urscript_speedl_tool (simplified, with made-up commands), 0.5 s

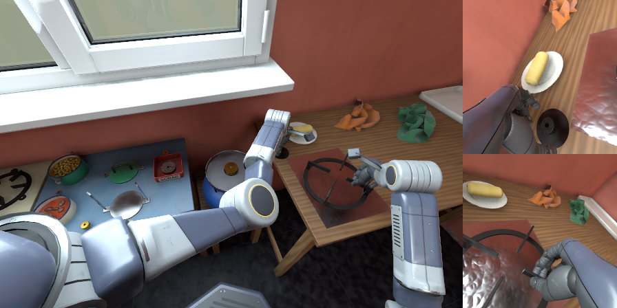R 401 524 339, -8 99 8, 59 -2 81, 0, tips 18 40 124, 21 54 122, 8 55 119, -12 60 122, -23 45 102. L 208 578 546, 0 100 0, -50 0 -86, 44, tips 15 -6 124, 15 -87 125, 6 -44 74, -10 -40 66, -21 -39 59. Base. Head 13 49. Camera 637, 0 75 66, 100 0 0

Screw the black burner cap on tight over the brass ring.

right: speedl(in_tool([0.000, 0.000, 0.000, 0.00, 0.00, 0.00]), a=5)
right: rq_move(255)
right: set_thumb([0.000, 0.000, 0.000])
right: set_index([0.000, 0.000, 0.000])
right: set_middle([0.000, 0.000, 0.000])
right: set_ring([0.000, 0.000, 0.000])
right: set_little([0.000, 0.000, 0.000])
left: speedl(in_tool([-0.002, 0.000, 0.021, 0.00, 0.00, 0.00]), a=5)
left: rq_move(177)
left: set_thumb([0.000, -0.022, 0.000])
left: set_index([0.000, 0.026, 0.000])
left: set_middle([0.000, 0.000, 0.000])
left: set_ring([0.000, 0.000, 0.000])
left: set_little([0.000, 0.000, 0.000])
set_base([0.000, 0.000, 0.000])
set_head([0.00, 0.00])
